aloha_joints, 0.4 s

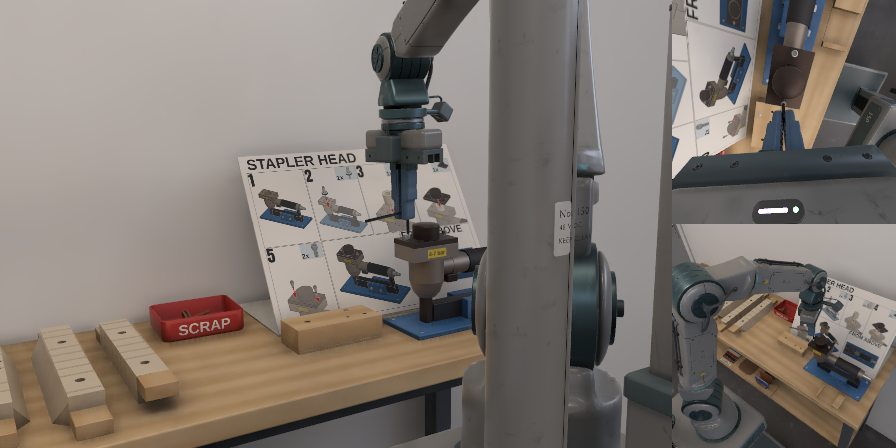R joints 46 11 33 108 -7 64 -117, 466 -125 188, -1 -1 -100, -96 -29 1, 3. Torso joints 416. Camera -392 457 355, 87 -47 -18, -48 -88 -3
[0.800, 0.184, 0.571, 1.882, -0.121, 1.115, -2.046, 0.03, 0.416]

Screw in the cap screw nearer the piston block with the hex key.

[0.796, 0.189, 0.570, 1.893, -0.124, 1.100, -2.039, 0.00, 0.416]
